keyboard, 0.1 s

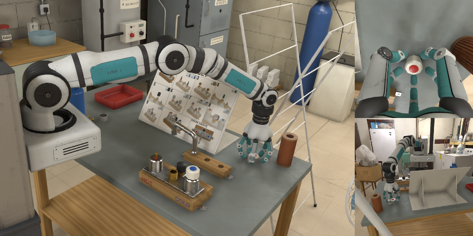R 341 734 1169, 0 100 0, 27 0 -96, 58, tips 0 -37 147, 35 -11 147, 22 30 147, -22 30 146, -35 -11 147. Base. Camera 1609, 3 45 89, 100 -6 0

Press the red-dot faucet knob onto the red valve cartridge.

> x1
